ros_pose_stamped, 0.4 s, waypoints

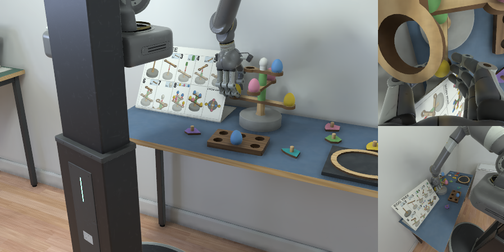R 612 1 134, 21 -10 -97, -98 -5 -20, 42, tips 0 -34 175, 30 32 178, 0 32 178, -30 31 178. Base. Camera -738 -926 668, 69 61 -39, 66 -75 -1
pose: {position: {x: 0.6125, y: 0.0014, z: 0.1341}, orientation: {x: -0.717, y: 0.687, z: -0.111, w: 0.035}}
gripper: {position: 0.0425}
thumb: {thumb_x: 0.0000, thumb_y: -0.0340, thumb_z: 0.1755}
index: {index_x: 0.0303, index_y: 0.0318, index_z: 0.1778}
middle: {middle_x: 0.0000, middle_y: 0.0318, middle_z: 0.1781}
ring: {ring_x: -0.0303, ring_y: 0.0312, ring_z: 0.1783}
base: {forward: 0.0000, left: 0.0000, turn_left: 0.000}

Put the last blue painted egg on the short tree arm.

pose: {position: {x: 0.6127, y: 0.0013, z: 0.1344}, orientation: {x: -0.717, y: 0.687, z: -0.111, w: 0.035}}
gripper: {position: 0.0390}
thumb: {thumb_x: 0.0000, thumb_y: -0.0300, thumb_z: 0.1755}
index: {index_x: 0.0303, index_y: 0.0297, index_z: 0.1780}
middle: {middle_x: 0.0000, middle_y: 0.0320, middle_z: 0.1780}
ring: {ring_x: -0.0303, ring_y: 0.0272, ring_z: 0.1783}
base: {forward: 0.0002, left: 0.0000, turn_left: 0.000}
